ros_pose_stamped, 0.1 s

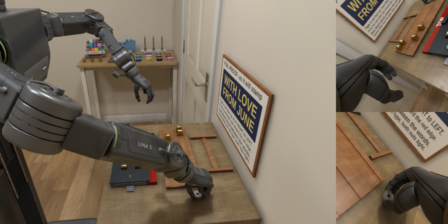R 603 -271 15, 3 1 -100, 97 25 4, 19, tips 12 23 104, 21 54 106, 5 54 105, -9 34 51, -18 33 46. L 455 201 103, 0 0 -100, -90 43 0, 31, tips 13 -17 105, 20 -61 105, 5 -61 105, -9 -34 56, -18 -33 50. Base. Camera 462 -766 555, 9 88 -47, 99 -11 0
right_pose: {position: {x: 0.6034, y: -0.2710, z: 0.0150}, orientation: {x: 0.613, y: 0.790, z: 0.015, w: 0.010}}
right_gripper: {position: 0.0187}
right_thumb: {thumb_x: 0.0124, thumb_y: 0.0225, thumb_z: 0.1042}
right_index: {index_x: 0.0210, index_y: 0.0538, index_z: 0.1057}
right_middle: {middle_x: 0.0054, middle_y: 0.0538, middle_z: 0.1051}
right_ring: {ring_x: -0.0086, ring_y: 0.0339, ring_z: 0.0511}
right_little: {little_x: -0.0180, little_y: 0.0333, little_z: 0.0461}
left_pose: {position: {x: 0.4549, y: 0.2011, z: 0.1035}, orientation: {x: 0.535, y: -0.845, z: 0.002, w: 0.001}}
left_gripper: {position: 0.0311}
left_thumb: {thumb_x: 0.0128, thumb_y: -0.0173, thumb_z: 0.1047}
left_index: {index_x: 0.0197, index_y: -0.0607, index_z: 0.1052}
left_middle: {middle_x: 0.0053, middle_y: -0.0612, middle_z: 0.1049}
left_ring: {ring_x: -0.0086, ring_y: -0.0338, ring_z: 0.0557}
left_little: {little_x: -0.0182, little_y: -0.0331, little_z: 0.0503}
base: {forward: 0.0000, left: 0.0000, turn_left: 0.000}

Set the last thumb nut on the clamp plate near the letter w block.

right_pose: {position: {x: 0.6028, y: -0.2709, z: 0.0362}, orientation: {x: 0.606, y: 0.795, z: 0.015, w: 0.010}}
right_gripper: {position: 0.0038}
right_thumb: {thumb_x: 0.0147, thumb_y: 0.0397, thumb_z: 0.0994}
right_index: {index_x: 0.0189, index_y: 0.0432, index_z: 0.1025}
right_middle: {middle_x: 0.0052, middle_y: 0.0466, middle_z: 0.1024}
right_ring: {ring_x: -0.0086, ring_y: 0.0339, ring_z: 0.0491}
right_little: {little_x: -0.0170, little_y: 0.0343, little_z: 0.0441}
left_pose: {position: {x: 0.4493, y: 0.1828, z: 0.0988}, orientation: {x: 0.550, y: -0.835, z: 0.004, w: -0.002}}
left_gripper: {position: 0.0307}
left_thumb: {thumb_x: 0.0121, thumb_y: -0.0178, thumb_z: 0.1039}
left_index: {index_x: 0.0196, index_y: -0.0609, index_z: 0.1053}
left_middle: {middle_x: 0.0053, middle_y: -0.0614, middle_z: 0.1049}
left_ring: {ring_x: -0.0086, ring_y: -0.0339, ring_z: 0.0557}
left_little: {little_x: -0.0178, little_y: -0.0334, little_z: 0.0495}
